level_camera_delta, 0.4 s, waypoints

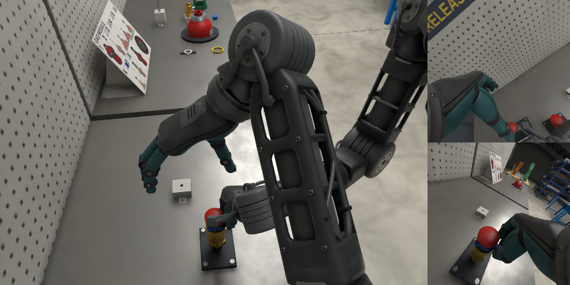R 3 681 445, -14 99 0, -12 -2 99, 14, tips 14 33 124, 23 61 125, 6 62 125, -10 43 56. L -51 370 331, 0 100 0, 100 0 8, 96, tips 15 12 123, 21 -106 124, 4 -106 125, -13 -107 122. Base. Camera 1669, -3 69 72, 100 5 0

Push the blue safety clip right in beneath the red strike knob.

R500500500500500500515t501492500i500508500m500508500r500497508 B500500500
